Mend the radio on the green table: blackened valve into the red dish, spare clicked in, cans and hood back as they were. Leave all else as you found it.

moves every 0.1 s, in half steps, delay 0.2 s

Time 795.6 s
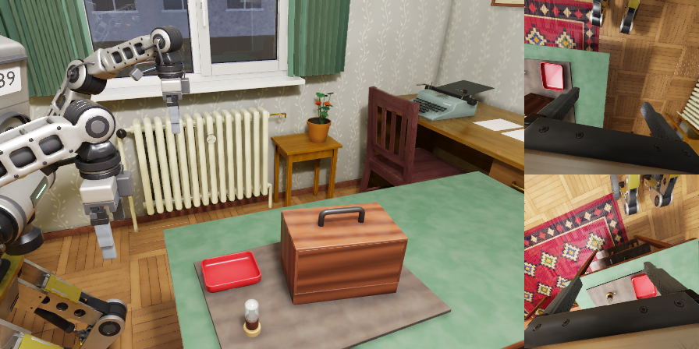C527 R433602387500600500479500598110e379565343 L441583487500600500479500598110e378555508

hold
R500496500 L500496500
R500486500e500486500 L500486500e500486500
R500472500e500470500 L500472500e498468502
R500458500e500460500 L500458500e500460500
R500450500e500456502 L500450500e503462495
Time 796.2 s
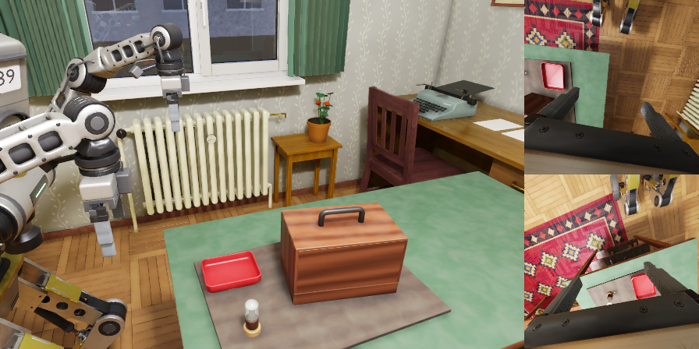C527 R433598387500600500479500598110e379562343 L441580487500600500479500598110e378552508

R500452500e498456502 L500452500e503462495
R500458500e500458500 L500458500e502460498
R500458500e500458500 L500458500e502460498
R500458500e500460500 L500458500e500460500
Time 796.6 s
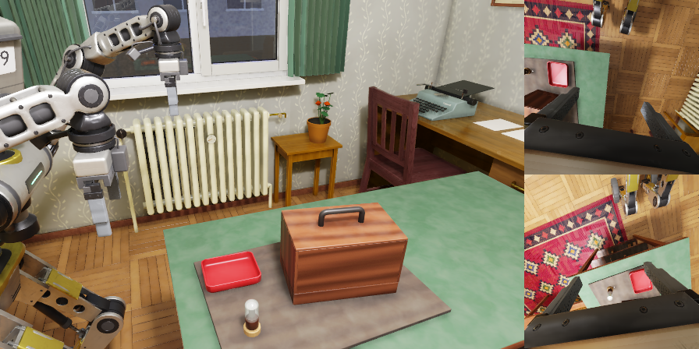C527 R433588387500600500479500598110e379552344 L441569487500600500479500598110e378543507

R500460500e500460500 L500462500e500460500
R500464500e500462498 L500464500e500460502
R500464500e500462498 L500462500e500460500
R500462500e500460500 L500460500e500460500
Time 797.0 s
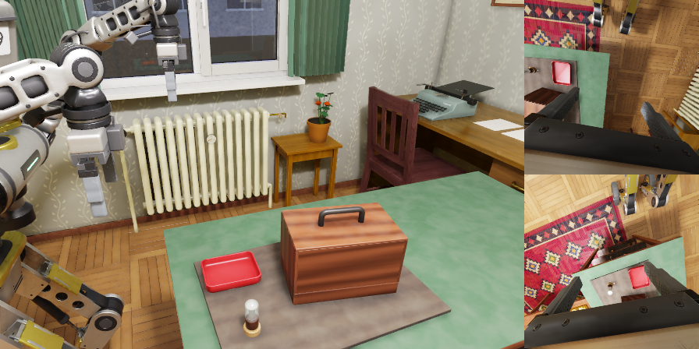C527 R433579387500600500479500598110e379543344 L441560487500600500479500598110e378534507

R500460500e500460500 L500460500e500460500
R500466500e500462498 L500466500e498458502
R500478500e501470496 L500478500e495460507
hold
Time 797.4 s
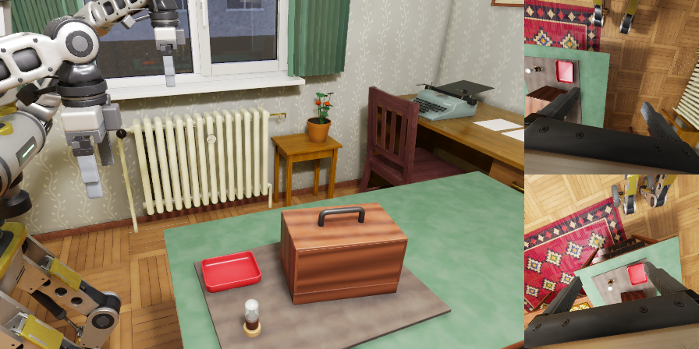C527 R433570387500600500479500598110e379535344 L441552487500600500479500598110e378525507

hold
hold
hold
hold
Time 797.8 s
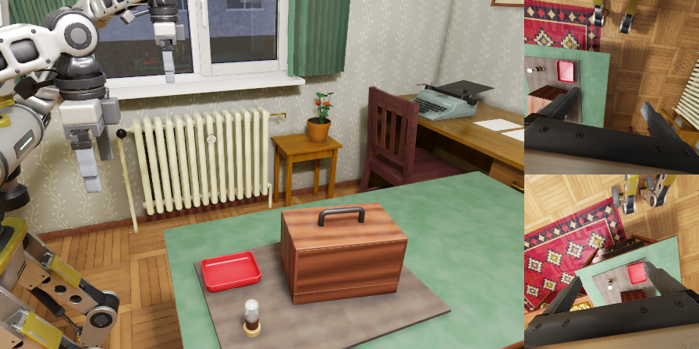C527 R433570387500600500479500598110e379533343 L441551487500600500479500598110e377523508

R500498500
B500500505
B500500512
B500500521
R500500502 B500500529
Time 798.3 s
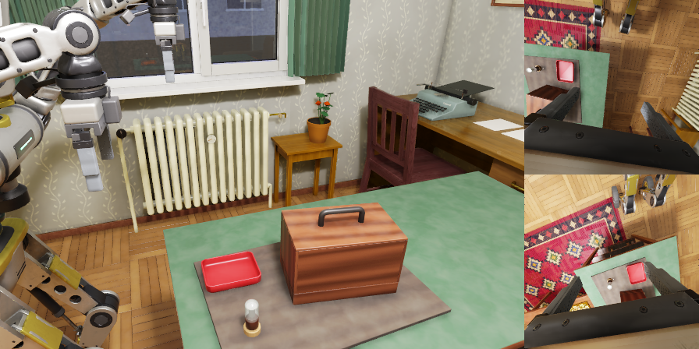C527 R434569389500600500477500597110e380533344 L440551489500600500477500597110e376523509

B500500536
B500500543
B500500550
R500500502 L498500502 B500500557
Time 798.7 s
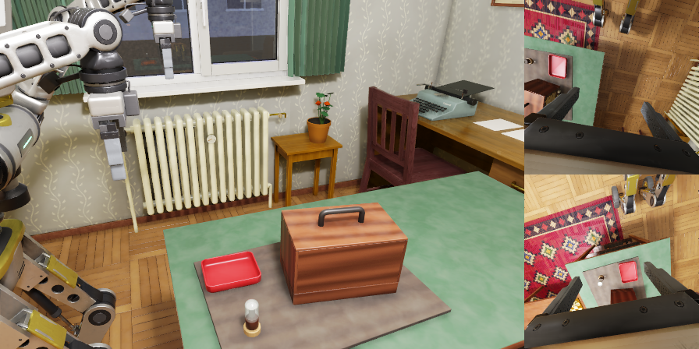C527 R439569400500600500467500594110e391533350 L435551501500600500467500594110e369523513

B500500562
B500500567
B500500571
B500500574
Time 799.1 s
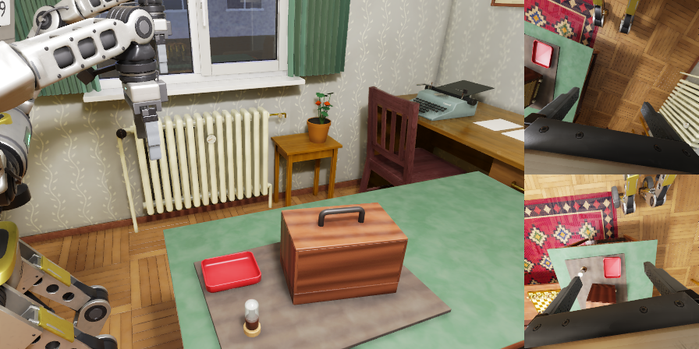C527 R446569422500600500450500586110e408533363 L423551519500600500449500586110e356522519

B500500577
B500500579
R500498502 B500500581
B500500581
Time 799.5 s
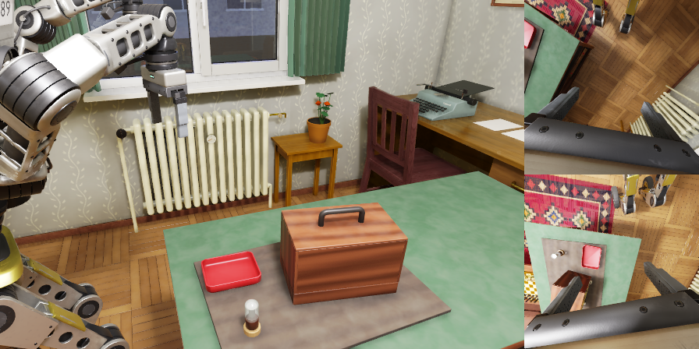C527 R449569449500600500431500572110e426533383 L403551539500600500430500572110e338522523

B500500580
B500500578
R500500498 B500500576
B500500574
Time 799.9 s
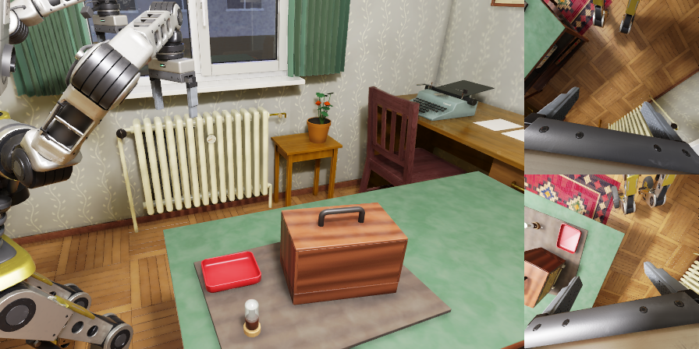C527 R444569478500600500415500553110e439533409 L378551553500600500415500552110e319522522

B500500570
B500500565
B500500560
B500500554
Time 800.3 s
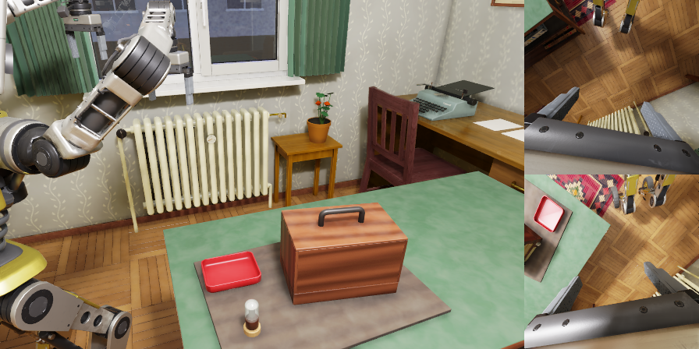C527 R435569502500600500406500533110e444533433 L354551561500600500405500533110e303522517

B500500547
B500500540
R502500498 B500500534
L502500500 B500500526
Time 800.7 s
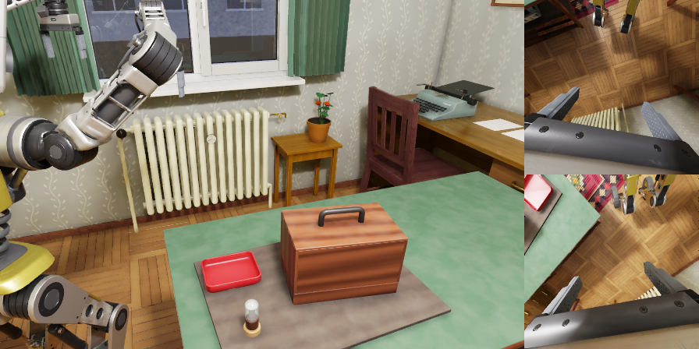C527 R425569516500600500402500518110e445533450 L336551563500600500402500518110e292522512

B500500518
R502500500 L502500500 B500500509
B501500502
B505500495
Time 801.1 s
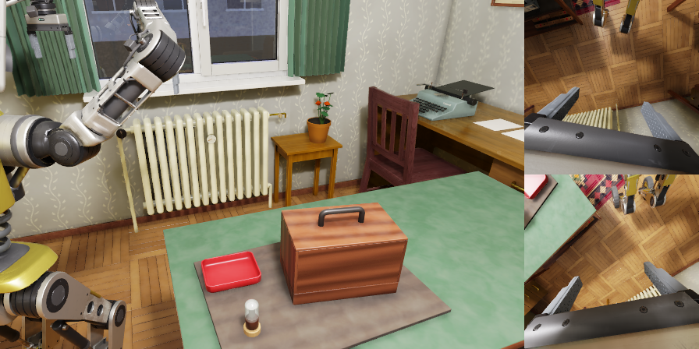C527 R421569522500600500401500512110e445533456 L329551563500600500401500512110e289522509

B511500489
B517500483
R500502502 B522499477
L502500502 B528499471
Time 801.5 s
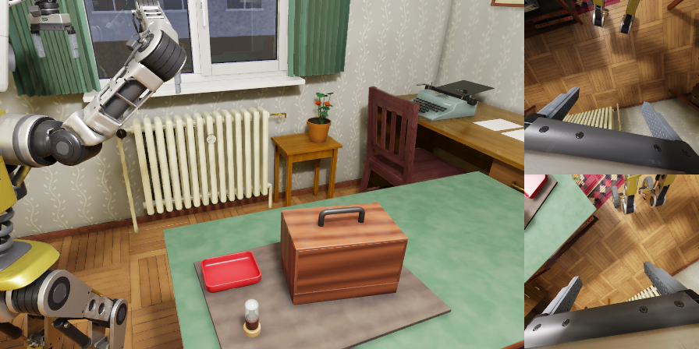C527 R424569523500600500401500515110e446533457 L334551567500600500401500515110e291523515

R502500500 B534499466
B539499461
B543498456
L502500500 B548498451
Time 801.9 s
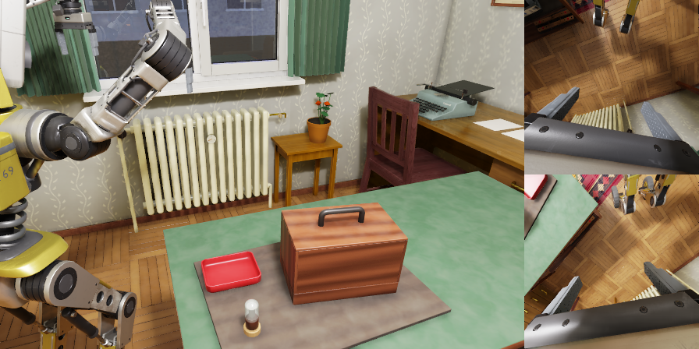C527 R434569527500600500403500526110e449533459 L349550581500600500403500525110e301523533

R502502498 B552498447
B556497443
B560496439
B563496436
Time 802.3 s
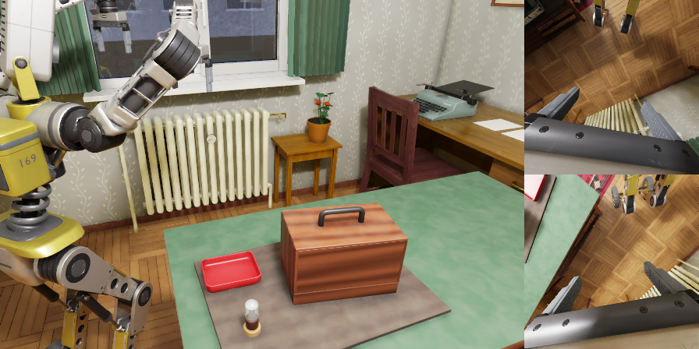C527 R450569532500600500409500541110e454533462 L375550599500600500409500541110e321523560

B565496433
B567496431
L502500500 B569496429
R502500500 B571495428
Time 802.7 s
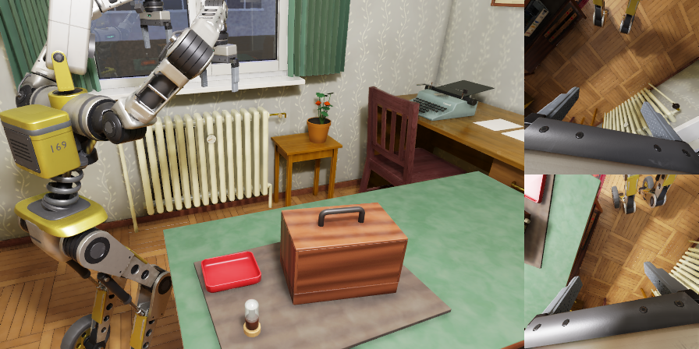C527 R472569534500600500419500559110e461533465 L412550615500600500419500559110e351523588

B572495427
B572495427
B571495427
B571495428
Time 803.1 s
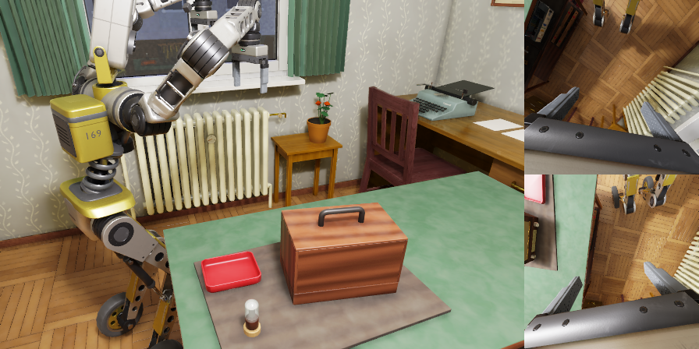C527 R496569532500600500434500575110e470533467 L456551624500600500434500575110e390523611

B570496429
B568496430
B566496432
B564496435
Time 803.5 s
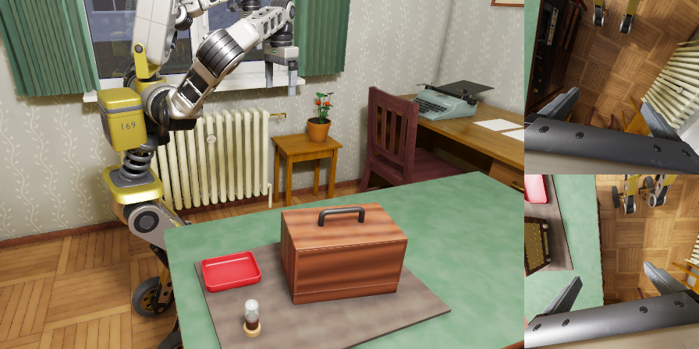C527 R518569524500600500453500588110e478533466 L499551623500600500453500588110e432523625

B561496438
B558497441
B554497445
B550497449
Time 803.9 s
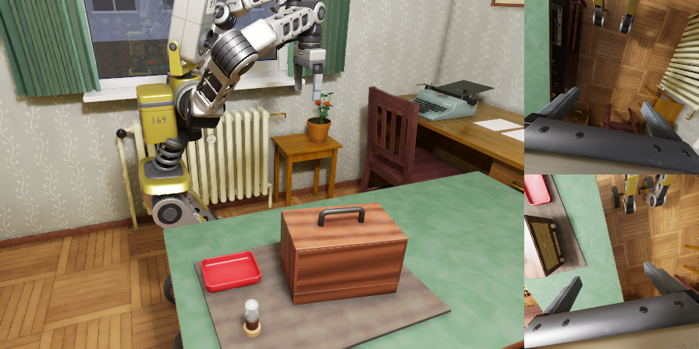C527 R536569513500600500471500596110e485533464 L536551613500600500471500596110e471523629

B545498454
B540499459
B535499464
B530499469
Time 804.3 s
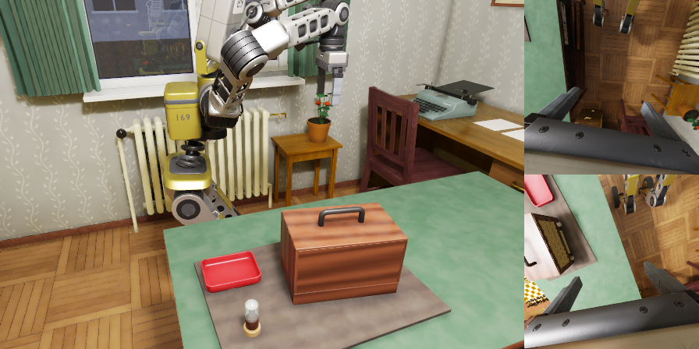C527 R547569503500600500485500599110e490533462 L562551602500600500485500599110e500523627

R500500500 L498500500 B525499474
B519500480
B513500486
R498498502 L498498502 B508500493
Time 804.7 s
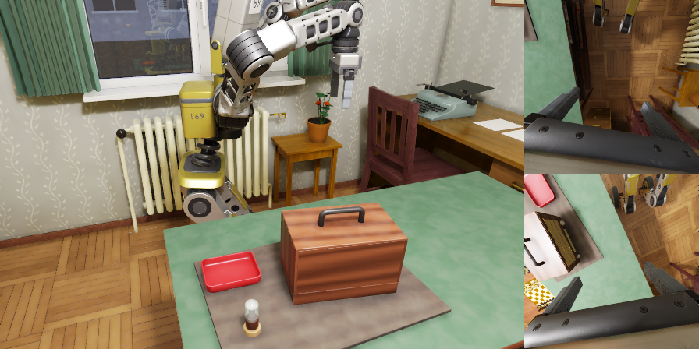C527 R553570496500600500493500600110e493533460 L576551594500600500493500600110e516523624

B503500496
B500500492
L498500500 B499500483
B500500472
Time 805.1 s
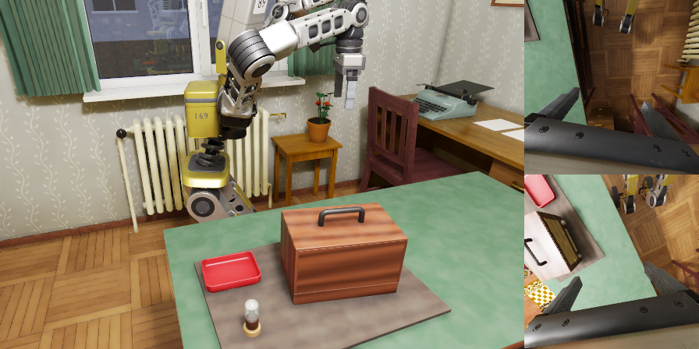C527 R553569495500600500495500600110e493533460 L579551592500600500495500600110e519523623

B500500462
R500502498 L502500498 B500500453
B500500444
B501500437
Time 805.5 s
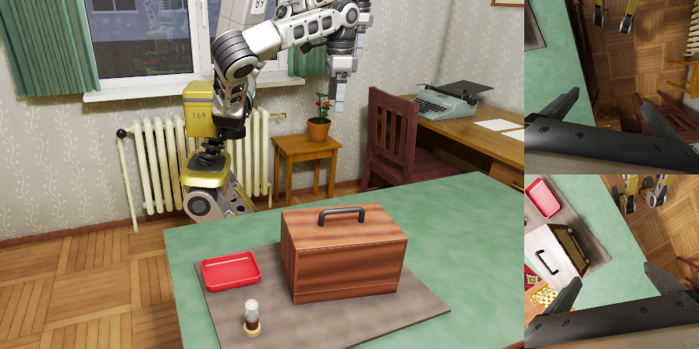C527 R544569485500600500507500600110e480533457 L580551579500600500506500600110e525523616

L500500498 B501500432
B500500428
R498498498 B500500424
B500500422
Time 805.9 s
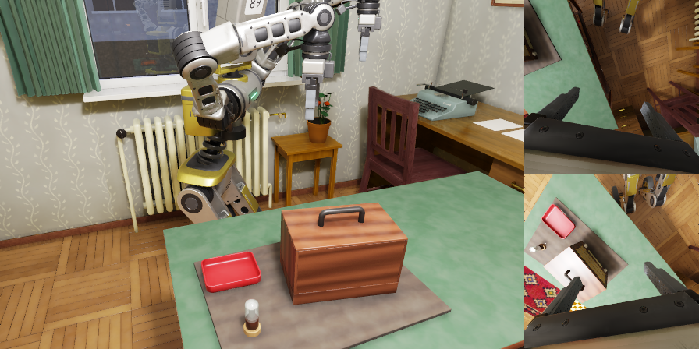C527 R525570470500600500527500596110e457533456 L580551554500600500527500596110e533523602

R500500500 B500500422
L500500500 B500500424
B500500426
B500500430
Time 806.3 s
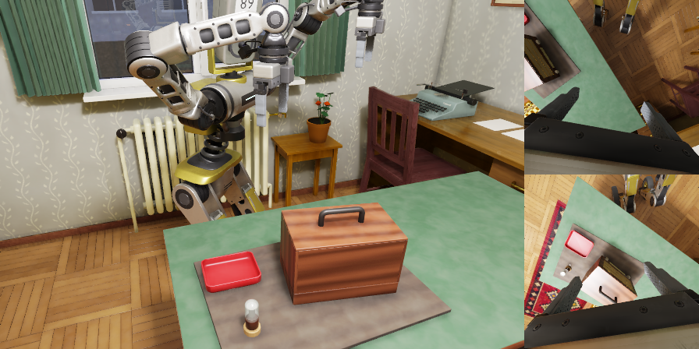C527 R499569458500600500549500587110e430533461 L573551527500600500549500587110e539523585

B500500435
B500500442
B500500450
B500500458
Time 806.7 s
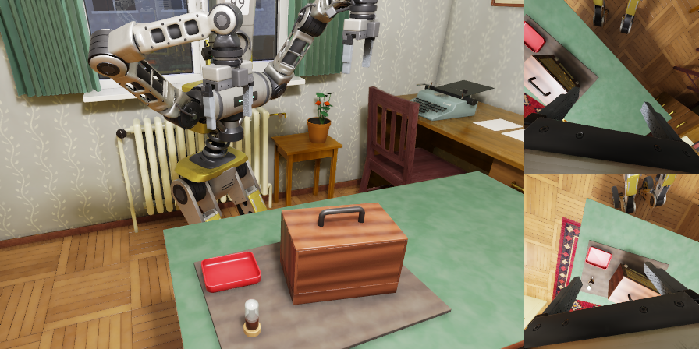C527 R476569454500600500566500575110e408533471 L562551506500600500566500575110e541523569

R502500500 L502500502 B500500467
B500500477
B500500488
R502500502 L500500502
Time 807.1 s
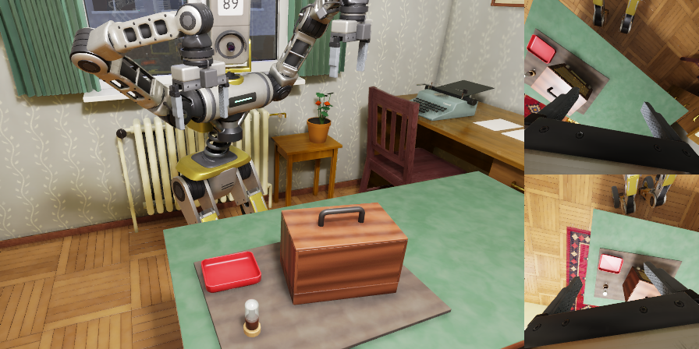C527 R464569453500600500574500568110e398533477 L555551496500600500573500568110e540523561

hold
hold
L500500500
hold
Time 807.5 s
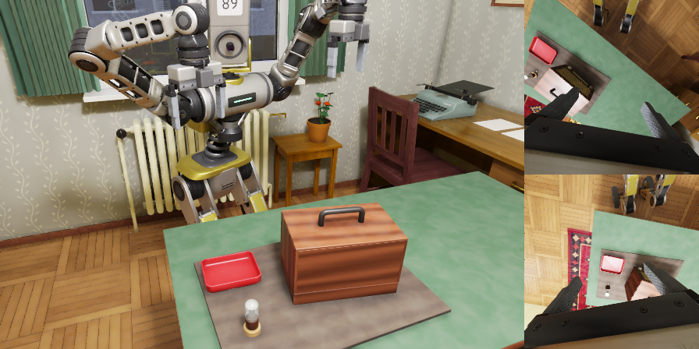C527 R463569453500600500574500567110e398533478 L554550496500600500574500567110e540523561

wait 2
Le514508499
Le526514499
Le526514499
Le524514497
